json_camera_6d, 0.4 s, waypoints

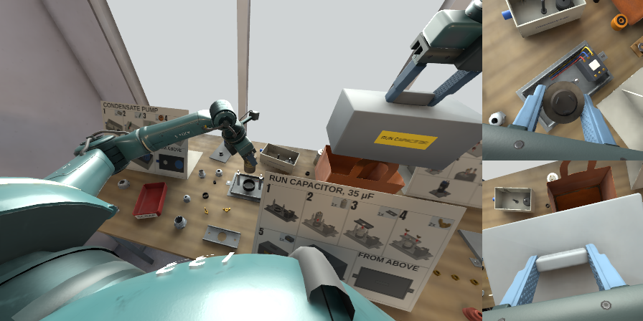R 330 -123 308, 7 48 87, 97 17 -17, 59. L 32 -9 576, 38 52 76, 44 62 -65, 44. Base. Head 21 44. Camera 1418, 0 -72 -69
{"right": {"position": [0.330, -0.123, 0.308], "rotation": [0.231, -0.859, 0.457, 0.971, 0.170, -0.170], "gripper": 0.059}, "left": {"position": [0.032, -0.009, 0.576], "rotation": [0.812, -0.583, -0.009, 0.440, 0.623, -0.646], "gripper": 0.044}, "base": [0.000, 0.000, 0.000], "head": [0.365, 0.768]}

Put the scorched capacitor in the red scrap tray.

{"right": {"position": [0.330, -0.124, 0.308], "rotation": [0.231, -0.859, 0.457, 0.971, 0.171, -0.169], "gripper": 0.050}, "left": {"position": [-0.104, 0.011, 0.555], "rotation": [0.691, -0.712, 0.121, 0.645, 0.533, -0.549], "gripper": 0.034}, "base": [0.000, 0.000, 0.000], "head": [0.365, 0.768]}
